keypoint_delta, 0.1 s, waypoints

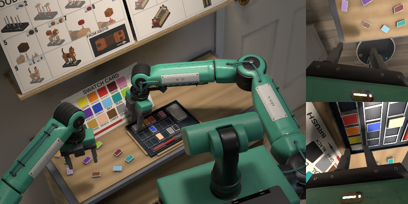R -167 1280 1216, -19 97 -12, 55 1 -84, 35. L -323 1182 961, 0 100 0, 96 0 27, 70. Base. Camera 1331, -6 70 72, 100 8 0

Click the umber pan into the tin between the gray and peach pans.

R524495509489501518516500477 L507537518477499488522499510 B500500500
